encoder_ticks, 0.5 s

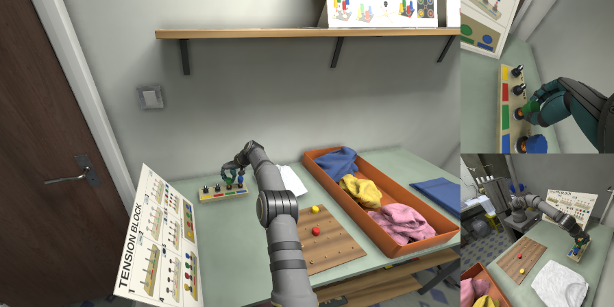R joints 14 60 5 43 30 59 -67, 669 -38 891, 0 0 -100, 73 68 0, 21, tips 13 22 105, 20 55 105, 5 56 105. Torso joints 490. Base. Camera 26 134 1481, 80 -22 -56, -27 -96 0
2211,2728,2102,2535,2394,2716,1284,21,13,22,105,20,55,105,5,56,105,490,0,0,2048

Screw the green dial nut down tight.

1899,2586,1737,2841,2343,2403,1968,6,14,40,100,19,48,103,5,47,103,491,0,0,2048
